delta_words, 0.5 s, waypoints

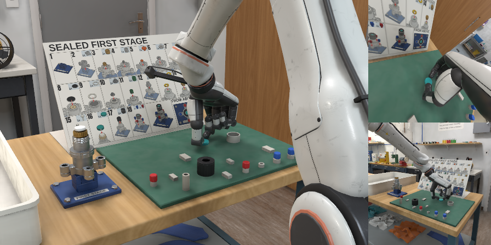R 54 393 990, 0 100 0, 43 0 90, 9, tips 24 43 155, 25 86 157, 9 62 100, -14 57 90, -30 57 81. Base. Camera 406, 0 32 95, 100 0 0

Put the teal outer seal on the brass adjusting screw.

R left 4 up 8 near 3 close 9t500505499i501496499m500500493r500501494l500502495 B500500500
